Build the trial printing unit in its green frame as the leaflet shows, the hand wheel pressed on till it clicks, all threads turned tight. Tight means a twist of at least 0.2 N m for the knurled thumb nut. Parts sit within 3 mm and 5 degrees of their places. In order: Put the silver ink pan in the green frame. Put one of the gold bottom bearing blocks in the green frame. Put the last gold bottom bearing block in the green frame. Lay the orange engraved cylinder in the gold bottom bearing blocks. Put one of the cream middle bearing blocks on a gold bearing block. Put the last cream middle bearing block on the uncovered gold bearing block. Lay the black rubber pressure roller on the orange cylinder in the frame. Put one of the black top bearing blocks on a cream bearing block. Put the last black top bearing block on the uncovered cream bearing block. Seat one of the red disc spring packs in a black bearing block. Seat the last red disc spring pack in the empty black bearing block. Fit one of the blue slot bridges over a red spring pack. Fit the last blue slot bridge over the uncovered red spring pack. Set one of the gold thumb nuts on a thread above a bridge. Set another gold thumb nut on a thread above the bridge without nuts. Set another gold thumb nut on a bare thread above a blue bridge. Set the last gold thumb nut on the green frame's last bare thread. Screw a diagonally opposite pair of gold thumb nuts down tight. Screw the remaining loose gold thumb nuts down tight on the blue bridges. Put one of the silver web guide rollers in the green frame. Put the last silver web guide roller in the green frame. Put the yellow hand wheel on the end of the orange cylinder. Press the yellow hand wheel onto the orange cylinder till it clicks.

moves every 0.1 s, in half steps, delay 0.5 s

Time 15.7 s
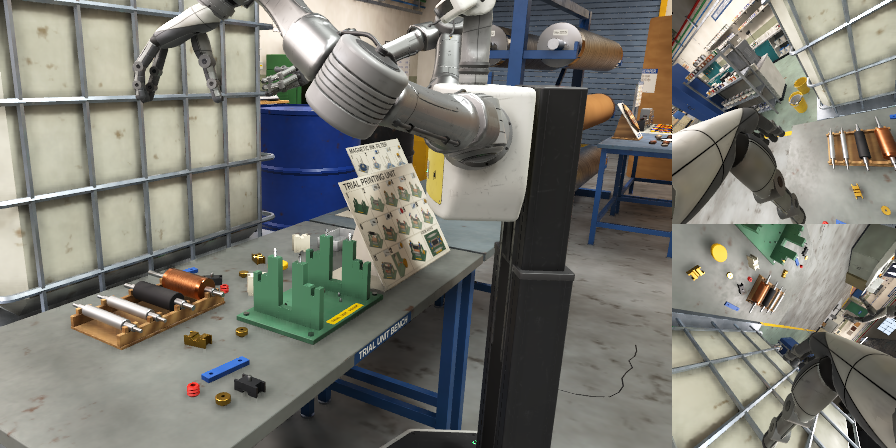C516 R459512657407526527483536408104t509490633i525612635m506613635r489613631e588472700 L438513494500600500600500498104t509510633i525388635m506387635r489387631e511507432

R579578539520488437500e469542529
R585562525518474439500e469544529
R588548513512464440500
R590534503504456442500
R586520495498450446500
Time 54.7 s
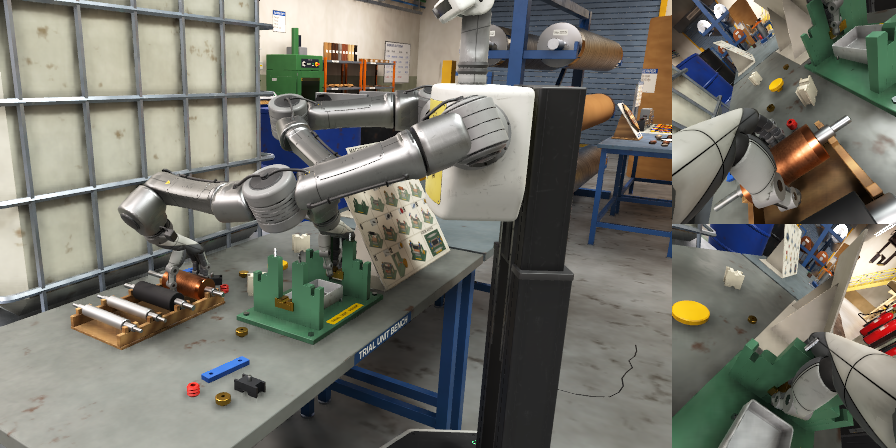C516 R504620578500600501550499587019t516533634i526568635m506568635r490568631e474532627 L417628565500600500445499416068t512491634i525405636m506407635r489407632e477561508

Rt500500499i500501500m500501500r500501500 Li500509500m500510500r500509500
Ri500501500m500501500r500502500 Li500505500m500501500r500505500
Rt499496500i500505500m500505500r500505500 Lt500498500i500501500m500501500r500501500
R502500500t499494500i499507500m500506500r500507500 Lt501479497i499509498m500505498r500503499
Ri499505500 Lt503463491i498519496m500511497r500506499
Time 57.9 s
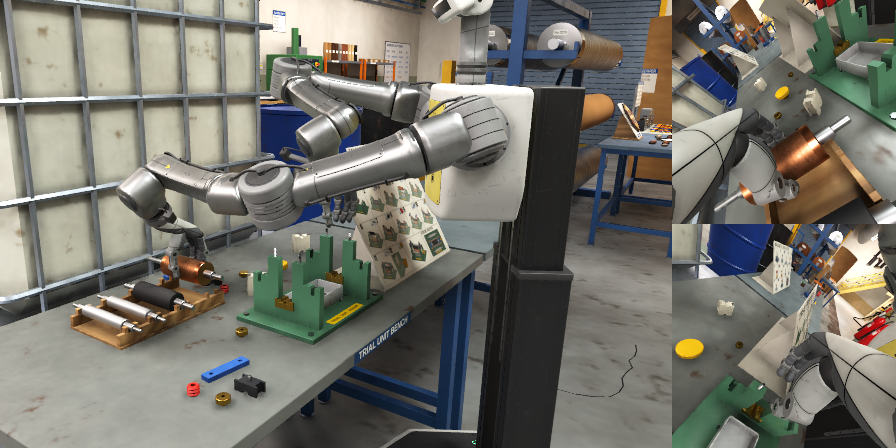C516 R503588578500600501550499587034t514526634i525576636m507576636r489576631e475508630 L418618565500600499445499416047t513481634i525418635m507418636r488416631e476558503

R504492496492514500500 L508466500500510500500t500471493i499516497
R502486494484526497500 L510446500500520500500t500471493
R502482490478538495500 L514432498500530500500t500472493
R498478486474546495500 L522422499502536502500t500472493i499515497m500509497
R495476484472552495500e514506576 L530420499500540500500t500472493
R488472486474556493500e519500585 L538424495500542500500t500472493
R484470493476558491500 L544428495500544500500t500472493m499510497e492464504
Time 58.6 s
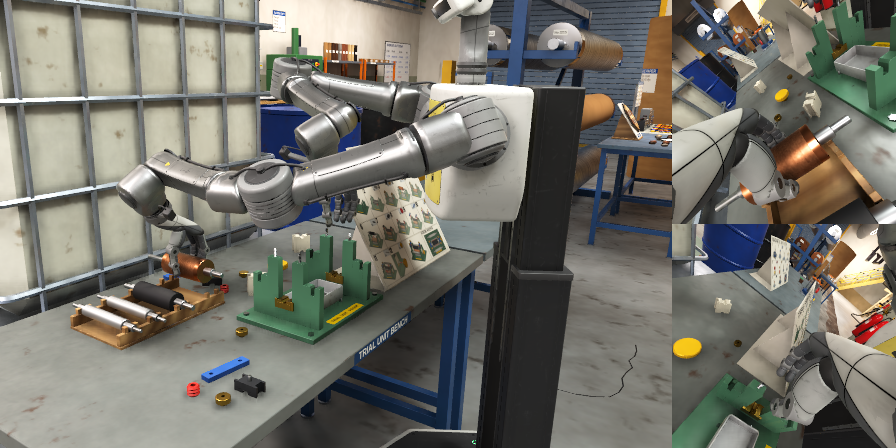C516 R504588577500600498554501584034t514526634i525576636m507576636r489576631e475508632 L418616565500600500443500418047t513481634i525418635m507418636r488416631e476557503

R476470503480558491500 L550440494500542500500t500471493i498516497e490458492
R470470513482558489500 L554444496500542500500t500471492e490448488
R463472525486558488500 L562454494500542498500t500471492r501505499e493446482
R461472537488558488500 L566458492500542498500t500471492e493444482
R458474549490560488500 L568464490500542498500t500470492i499517496m500511497e497444480
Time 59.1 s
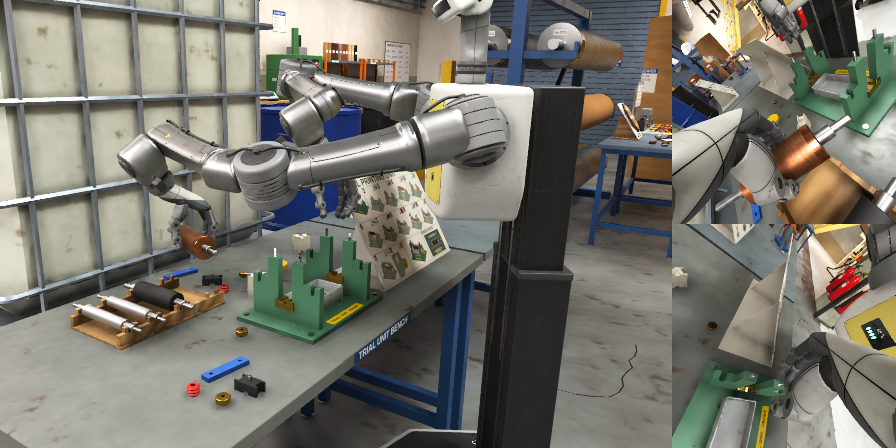C516 R502582573499597478583514554034t514526634i525576636m507576636r489576631e478508649 L423600564499600500420500440047t513481634i525418636m507418636r488416632e473549504

R458478561490560488500 L570468490500542498500t500469492i499518496e499442482
R458482575492558488500 L574474490500542498500t500469492e498448488
R461484585496558486500 L576480490500542498500t500469492e498448490
R465486595499558484500 L576484490500542498500t500469492e502454492
R469488603499560484500 L576488490500542498500t500469492e502470494
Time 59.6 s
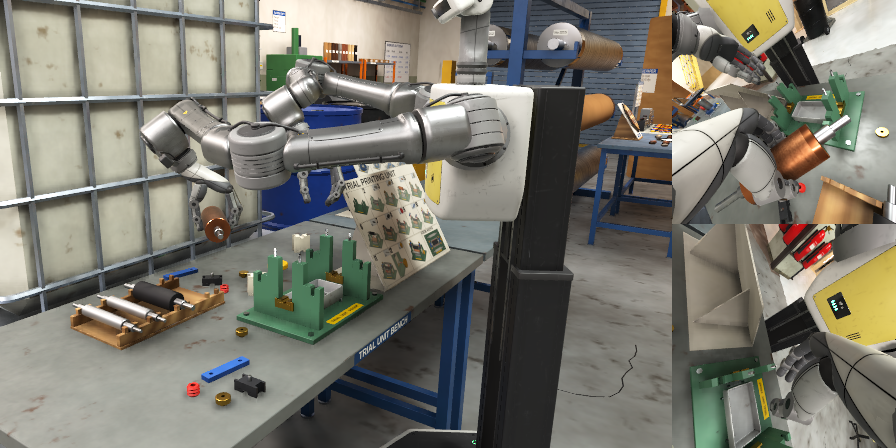C516 R493575577492594466600509503034t514526634i525576636m507576636r489576631e488507672 L437589562499600501404499474047t513481634i525418636m506418636r489416631e472537497

R476492611501560484500 L576492490500542498500t500470492i498517496e500486498
R484490616501558484500 L576496490500542498500t500470492r500505500e500474504
R492488620503558484500 L576498488500540498500t499470492e500476504
R500486624505558484500 L578502489500536498500t500469492e500490502
R508482626505558482500 L586510489500528498500t500469492i499517496e500502498
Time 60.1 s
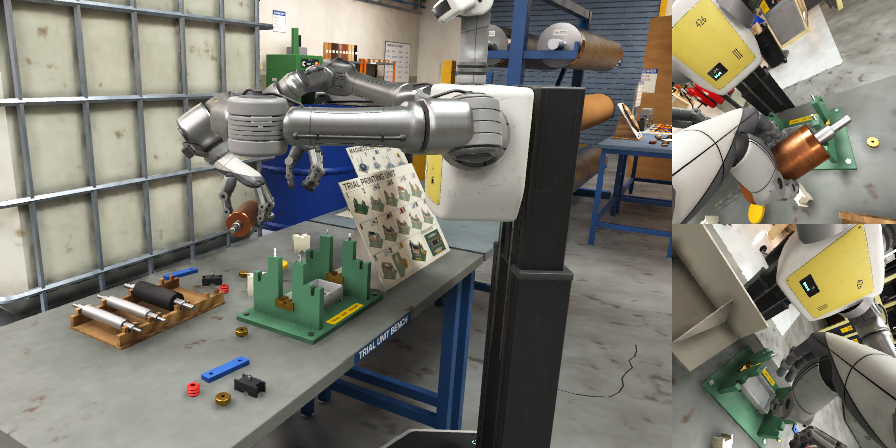C516 R482571597486593467588496452034t514526634i525576636m507576636r489576631e508506695 L455585560499600501401499511047t513481634i525418636m507418636r489416631e472524492

R514480625507558482500 L590518487500520498500t499469492r500506499e500510496
R522474621507558482500 L584532487500510498500t499469492e500526492
R528468615509558484500 L568546488t499469492e498534496
R531462607509558484500 L544562493t499469492e500542502
R533458599509558484500 L522572497t499469492e500550506
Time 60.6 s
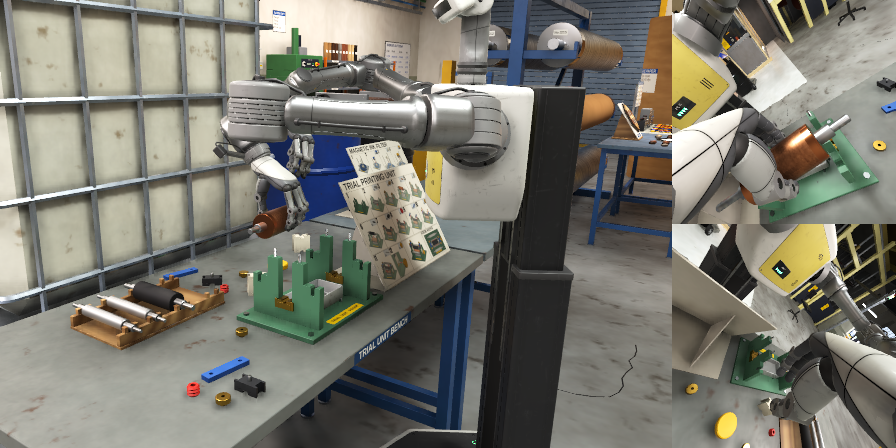C516 R478568628484596475550486414034t514526634i525576636m507576636r489576631e537502712 L474586558500600501411499546047t513481634i525418636m507418636r489416632e472519490

R533454589509558484500 L508574498t499469492e502560508
R532452577511558484500 L504570498t499469492e502552506
R528458557510554486500 L504556496t499469492e502540510
R523464541510548490500 L502542496t499469492e502528508
R515476525508536492500 L502524498t499469492
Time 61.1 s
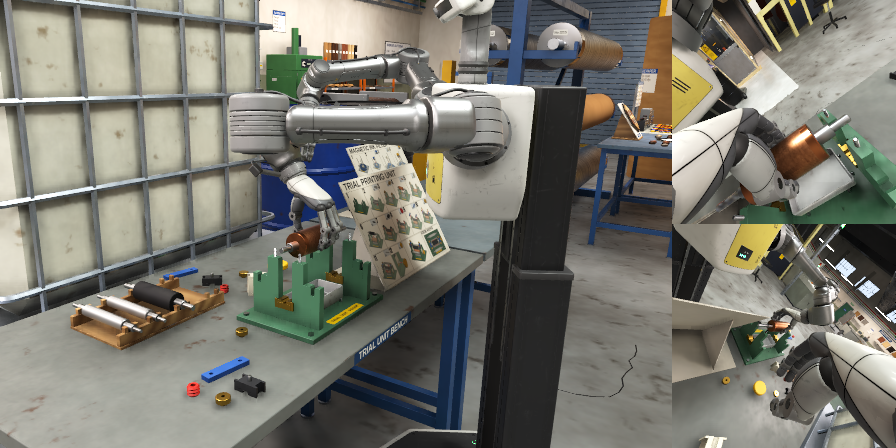C516 R484562660489599487498487401034t514526634i525576636m507576636r489576631e567497716 L492598555500600501416500554047t513481634i525418635m507418636r489416632e473526489

R508486512506524496500 L502512498t499469492
Lt499469492
R504498500 Lt499469492
R504498498500500500500 Lt499469492
Lt499469492
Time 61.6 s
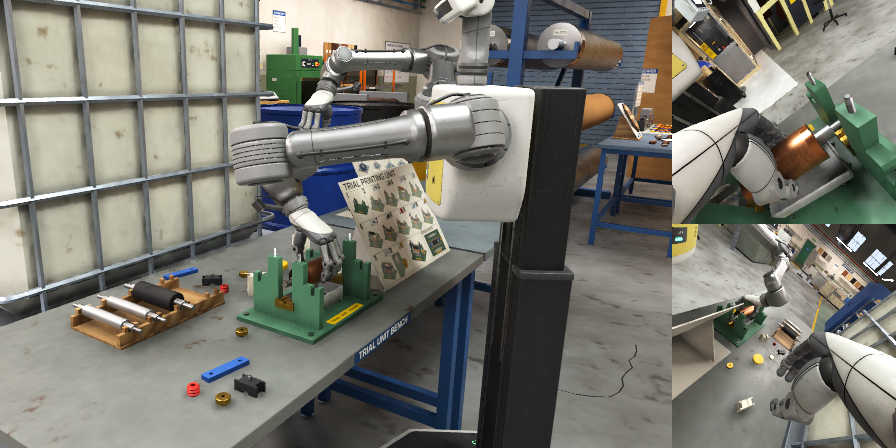C516 R491552678498600498450497414034t514526634i525576636m507576636r489576631e588494713 L493616555501600501415500553047t513481634i525418635m507418636r489416632e473539490

Lt499469492
Lt499469492
Lt499469492
Lt499469492
R504496496 L500492496t499469492
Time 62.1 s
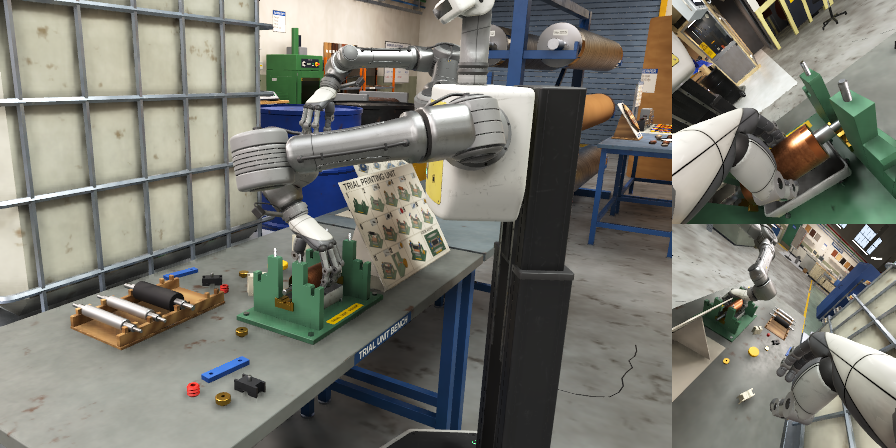C516 R492550681500600500441500419034t514526634i525576636m507576636r489576631e591493712 L493619555501600501415500553047t513481634i525418635m507418636r489416632e473540491

Lt499469492
Lt499469492
Lt499469492
Lt499469492
L504492498502502500500t499469492
L504494498t498469492
L504496496504502498500t498469492
L502498496t498469492
L502500498t498469492
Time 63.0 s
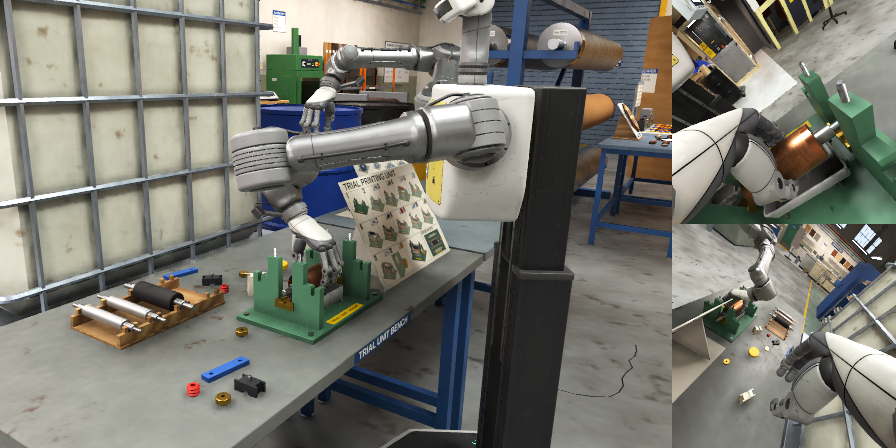C516 R492550680500600500441500419034t514526634i525576636m507576636r489576631e591493712 L492619555501600501415500553047t513481634i525418635m507418636r489416632e473540490

L502500500t498469492
L504500500t498469492
L502498498t498469492
L502496498t498469492
Lt498469492
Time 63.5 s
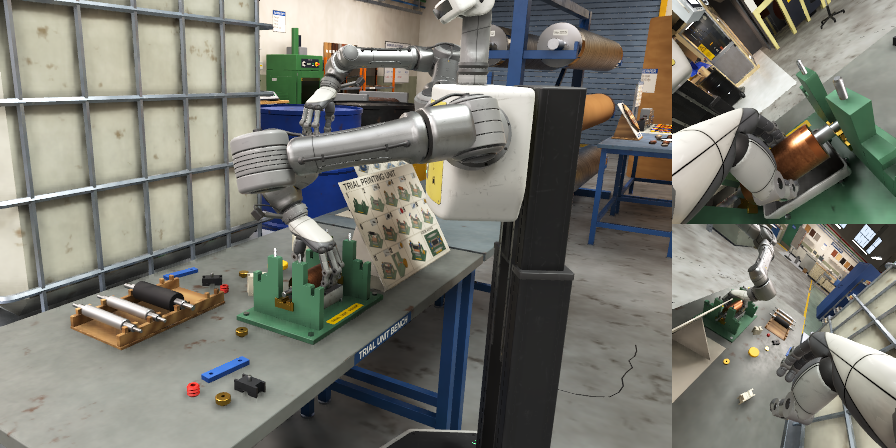C516 R492550680500600500441500419034t514526634i525576636m507576636r489576631e591493712 L493620555502600503416500554047t513481634i525418635m507418636r489416632e474541489

Lt498469492
Lt498469492
Lt498469492
L502498498t498484497i500508499m500505499r500503500
Lt500499500i500501500m500501500r500501500
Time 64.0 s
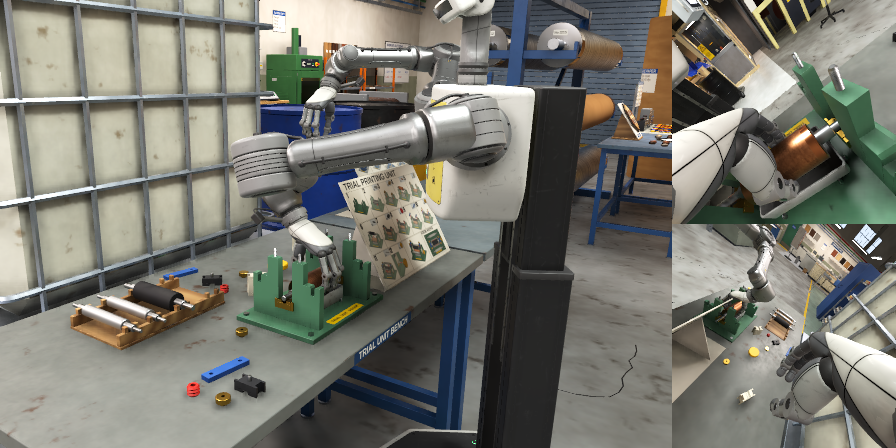C516 R492550680500600500441500419034t514526634i525576636m507576636r489576631e591493712 L493622555502600503416500554047t513481634i525418635m507418636r489416632e474543490

Lt500501500i500499500m500499500r500499500
R502498498
L502494498t500501500i500498500m500499500r500499500
Lt500502500i500498500m500499500r500499500
Lt499506500i500494500m500495500r500495500
Lt498510500i500489500m500491500r500492499
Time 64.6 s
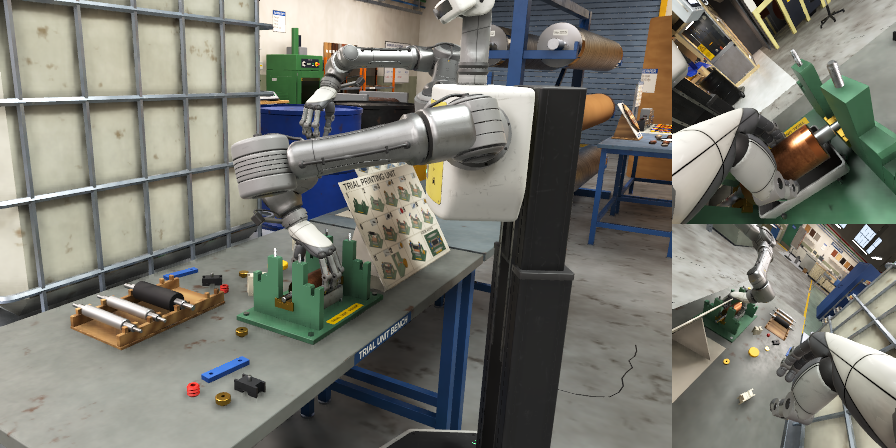C516 R492550680500600500441500419034t514526634i525576636m507576636r489576631e591493712 L493623555502600503416500554048t513482634i525418636m507417636r489416632e474543490

Lt498512500i500486500m500489499
Lt499507499i500489499m500494499r500497500
Lt500501500i500499500m500499500
Lt500497500i500503500m500502500
Li500504500
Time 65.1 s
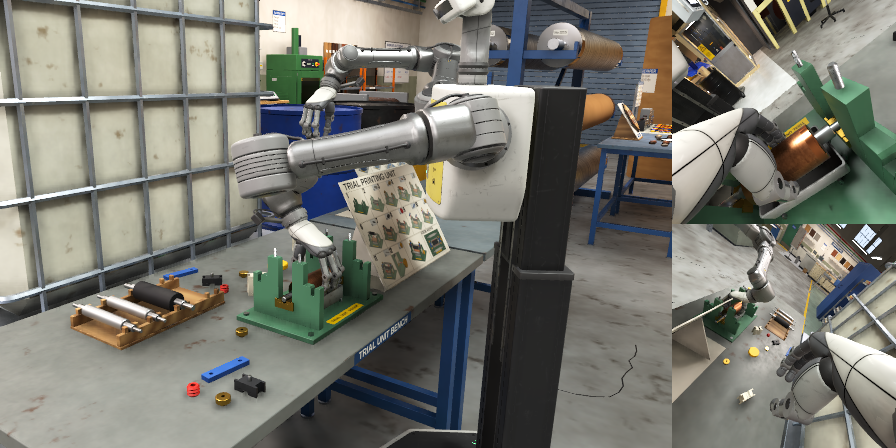C516 R492550680500600500441500419034t514526634i525576636m507576636r489576631e591493712 L493622555502600503416500554050t513483634i525417635m507415636r489414632e474543490

hold
L502492498i500501500m500501500
L502480498
L502458498
L502434498
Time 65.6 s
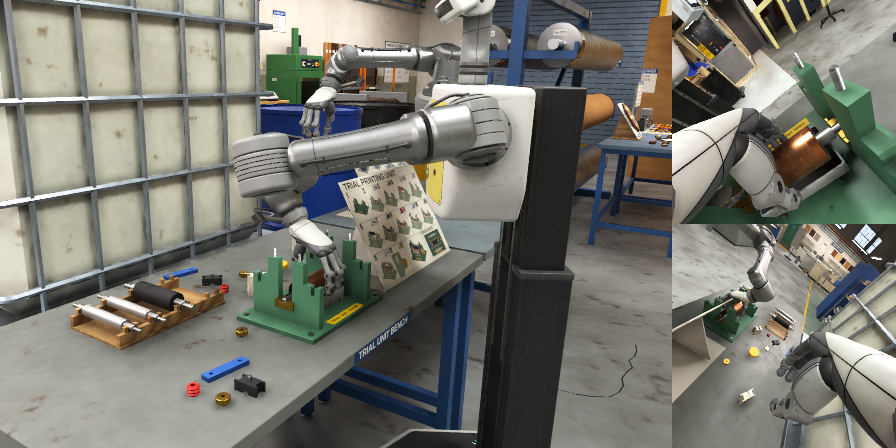C516 R492550680500600500441500419034t514526634i525576636m507576636r489576631e591493712 L493622555502600503416500554070t512492634i525406635m507407635r489407632e474543490

L502416498500498500500e494440492
Re494498502 L500404498
L500408500500492502500
L498422504500484506500
L494452510500470510500t501497500i500504500m500503500r500503499
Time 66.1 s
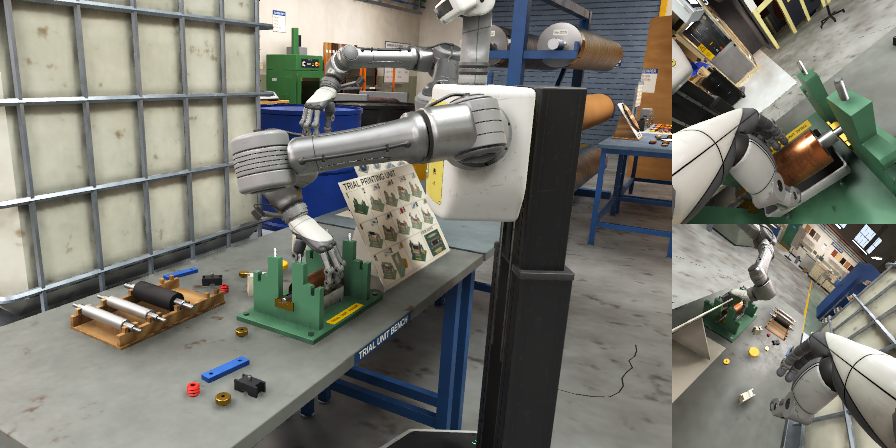C516 R492550680500600500441500419034t514526634i525576636m507576636r489576631e591493712 L493618555502600503416500554066t512490634i525408635m507408635r489408632e474540489

L487476520500458514500t501493500i500507500m500507500r500507499
L479496527499448516500t502490500i500510500m500510500r500510500
L475508533501444516500t500496500i500502500m500501500r500506500
L473514535502442514500t501483498i499509499m500504499r500505500
L473518535502440512500t500500501i500502500m500502500r500501500e500502500
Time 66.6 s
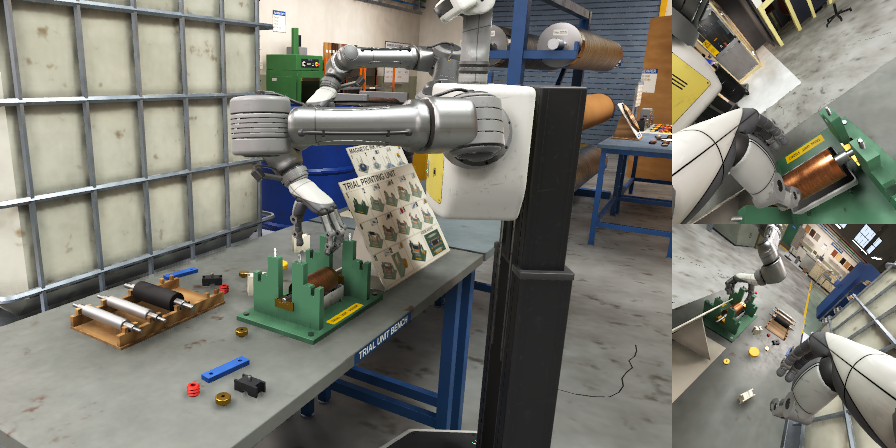C516 R492550680500600500441500419034t514526634i525576636m507576636r489576631e591493712 L492596555499600504413497549066t512490634i525408635m507408635r489408632e473524486

L471518533504440510500t500498500i500504500m500505500r500503500
L471516533504440508500t500498500i500502500m500501500
L471516529504440504500t502480496i499510498m500504499
L469516527506438502500t500499500i500501500m500501500
L467516523506438500500t499506501i501497501
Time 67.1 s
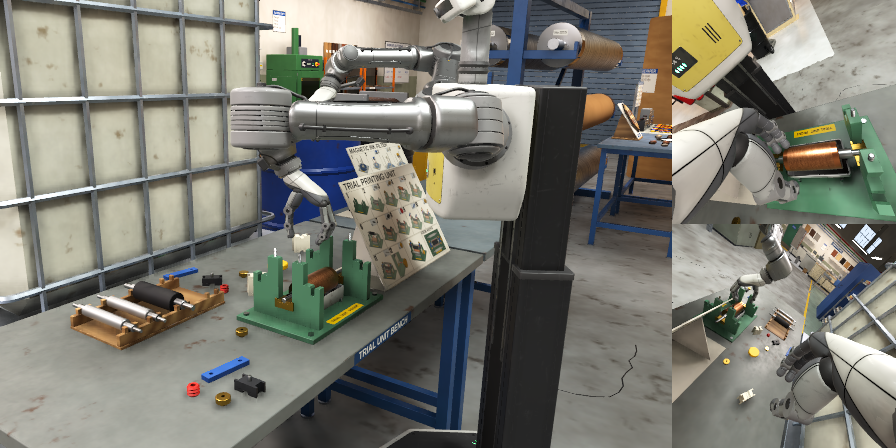C516 R492550680500600500441500419034t514526634i525576636m507576636r489576631e591493712 L486595563485599499401485507049t513481634i525416635m507415635r489417631e473522485

L469516521506440496500e502510488
L469516519506440494500e506512488
L467516515506440494500e505514482
L468518511506440492500
L466518507506440490500
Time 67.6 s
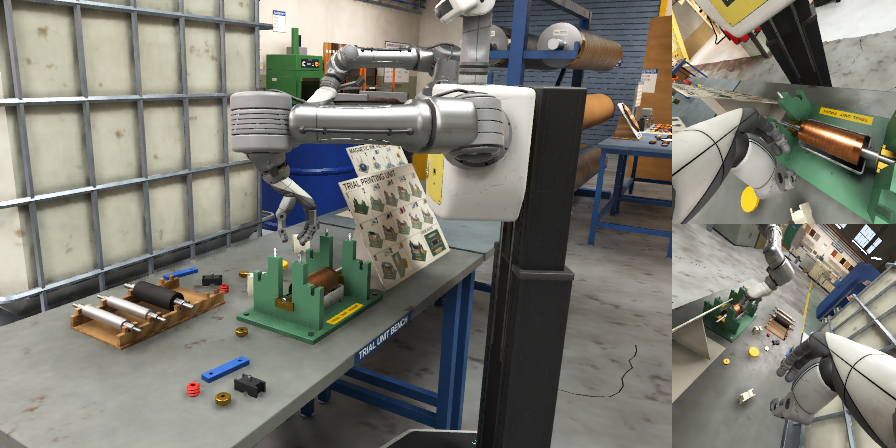C516 R492550680500600500441500419034t514526634i525576636m507576636r489576631e591494712 L478599571482598491413480455027t516466632i524426634m507421635r489420631e474524484

L466516505508440490500
L468518501508442488500
L468520497508442486500
L468522495508442486500
L472520493510444486500
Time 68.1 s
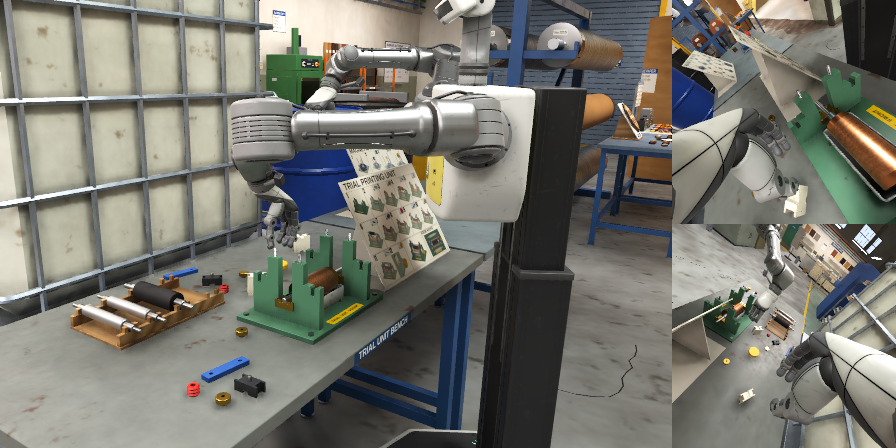C516 R492550680500600500441500419034t514526634i525576636m507576636r489576631e591494712 L470604576494599488447487416042t514478634i525420636m507420635r489420631e475527480

L478520491510448486500e513526476
L484516491508458488500e513526478
L492512494506470492500e511520482
L498510496504482496500e506518490
Le502508498
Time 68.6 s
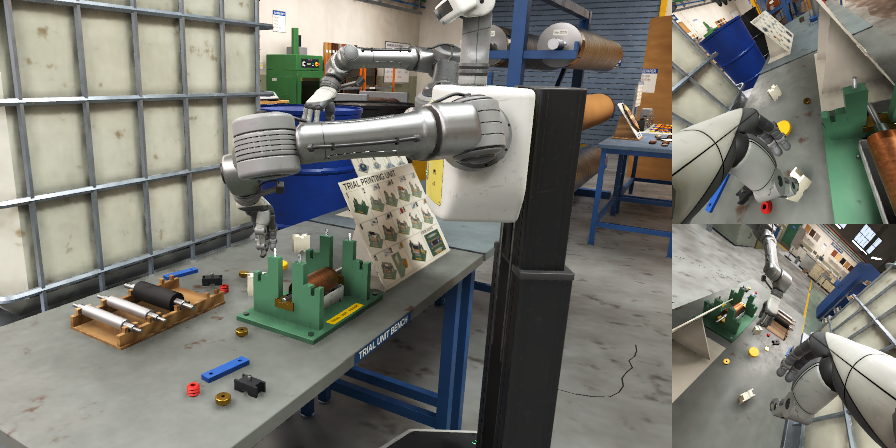C516 R492550680500600500441500419034t514526634i525576636m507576636r489576631e591494712 L462608578510599495495495400042t514478634i525420636m507420635r489420631e477533474

L502500498
L502498498500500500500
hold
hold
L504508498
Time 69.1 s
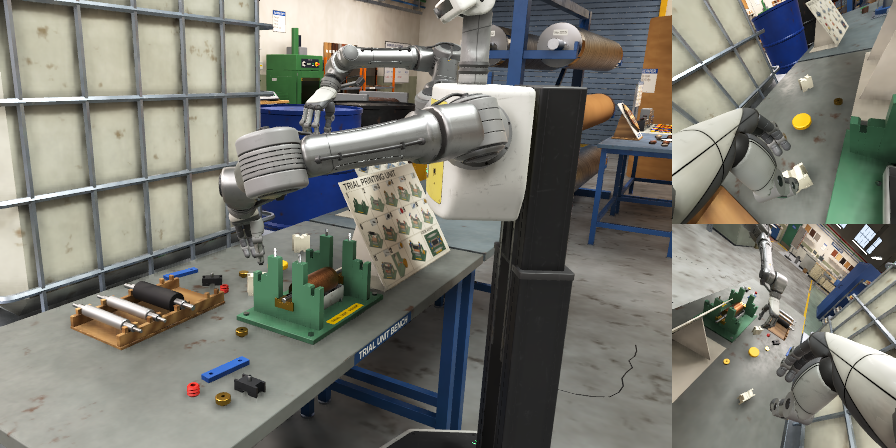C516 R492550680500600500441500419034t514526634i525576636m507576636r489576631e591493712 L458612577520598506528500404042t514478634i525420636m507420635r489420631e480538469

L504520500
L504538500
L502546500
L502548498
L502542498t500497500i500503500m500501500r500502500
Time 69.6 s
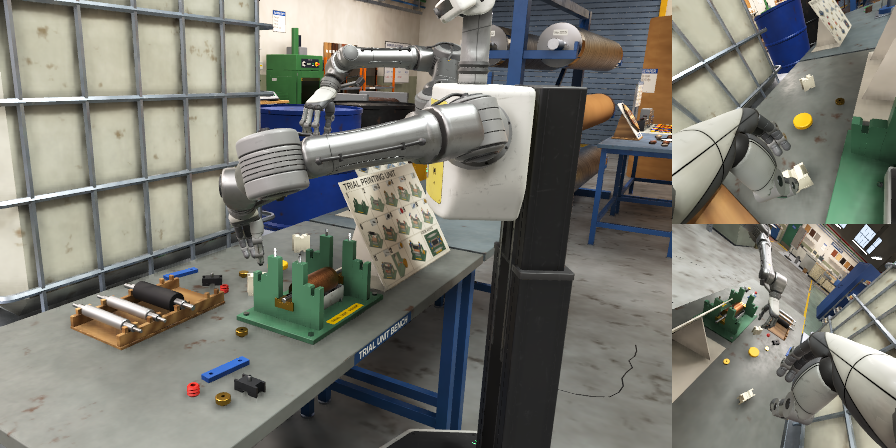C516 R492550680500600500441500419034t514526634i525576636m507576636r489576631e591493712 L458612577520598506528500404042t514478634i525420636m507420635r489420631e480539469

L504528498t500498500i500502500m499500500r500503500
L504516498t501491499i499505499m500502500
Lt500499500i500501500m500501500r500501500
Lt500498500i500502500
Lt500503500i500499500m500502500
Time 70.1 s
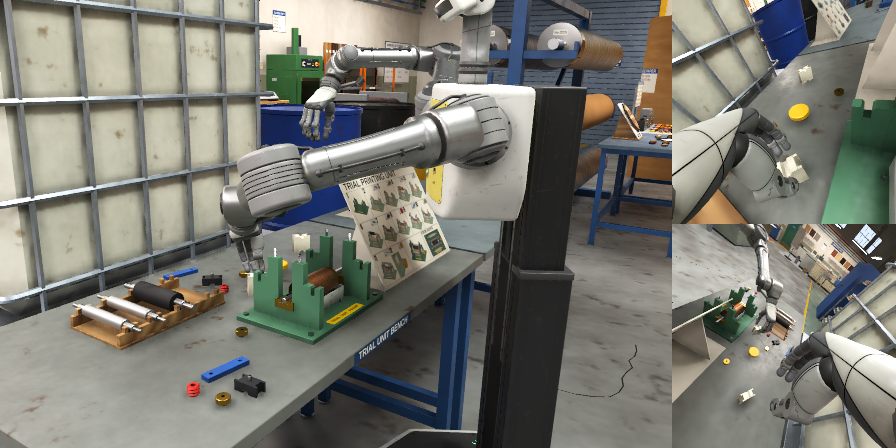C516 R492550680500600500441500419034t514526634i525576636m507576636r489576631e591493712 L458623577520598506528500404042t514478634i525420636m507420635r489420631e480545470

Lt500497500i500503500m500503500r500503500
Lt501494500i500506500m500506500r500507500
Lt502490500i500510500m500508500r500510500
Lt501494500i500505500m500510500r500510500
Lt500499500i500503500m500505500r500505500
Lm499500500r500501500
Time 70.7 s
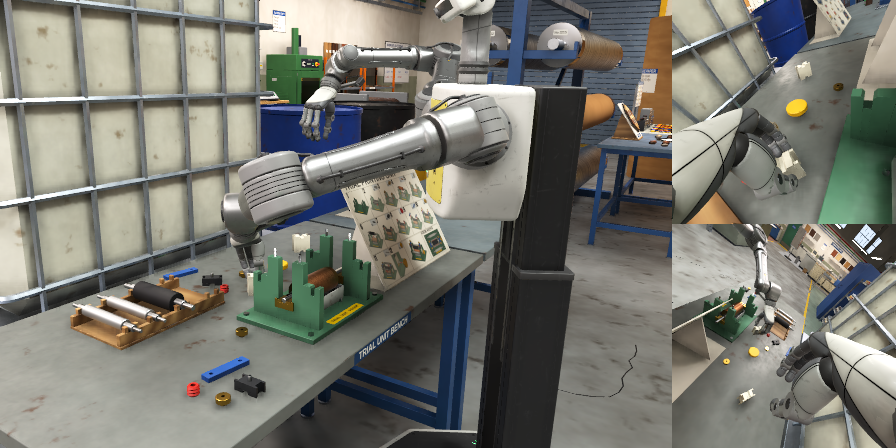C516 R492550680500600500441500419034t514526634i525576636m507576636r489576631e591493712 L459626577520598506528500404035t514474634i525424635m507422635r489423631e481548471

Lt502482494i499510497m500502498r500503499
Lt504466486i498519493m500507496r500505498
Lt506456478i497525489m500512494r500507498
Lt505458479m499512495
L502498498t505459480
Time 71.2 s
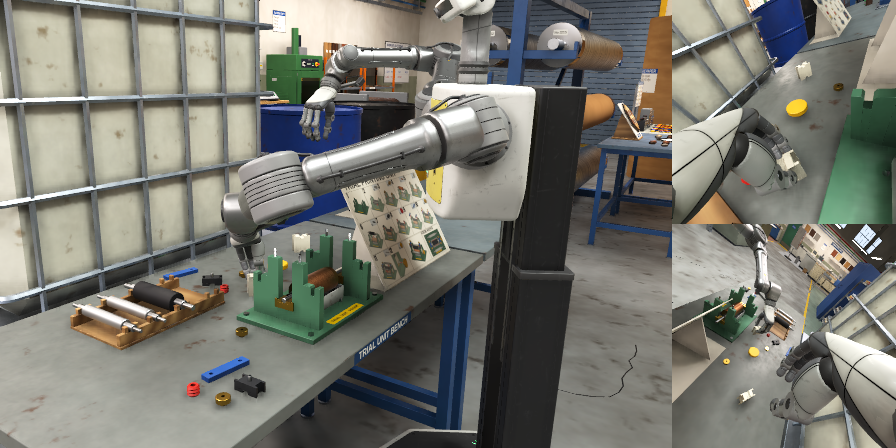C516 R492550680500600500441500419034t514526634i525576636m507576636r489576631e591493712 L459626577520598506528500404023t515470635i525431636m507431636r489432632e481548471

Lt505459480r500508497
L502494498t505460481i495524490m500511496
L502486498t505461482i495522491
L502472498t504463483m500510496r500507498
L502458498t504464484i497521492m500509497r500506498
